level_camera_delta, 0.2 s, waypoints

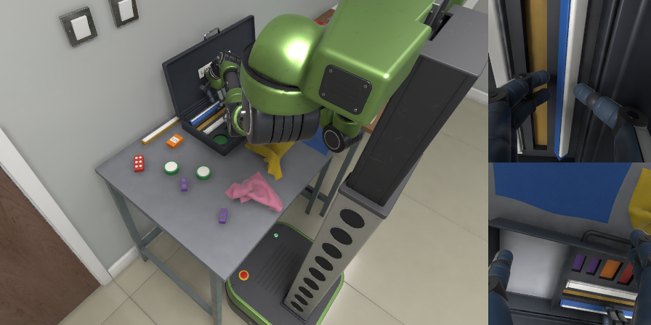R 227 810 1073, 0 100 -1, -31 0 -95, 126, tips 0 -75 146, 12 74 147, -12 74 147. L -77 905 1081, 0 100 0, -78 0 63, 25, tips 0 13 144, 12 -31 148, -12 -29 148. Base. Camera 1761, 4 77 63, 100 -5 0

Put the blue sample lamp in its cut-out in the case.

R500500500500500500500t500500500i500500500m500500500 L501499498502500503492t500504501i500515499m500510498 B500500500
